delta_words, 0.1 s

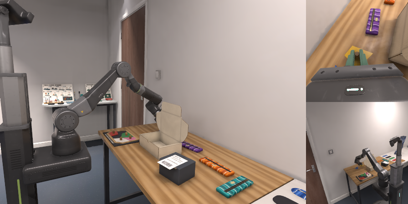R 130 391 1239, 61 68 -41, -56 0 -83, 14. Base. Camera 1250, 0 16 99, 100 -2 0

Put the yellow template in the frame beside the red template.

R left 22 up 19 away 18 tipaway 1 ccw 1 close 14 B500500500
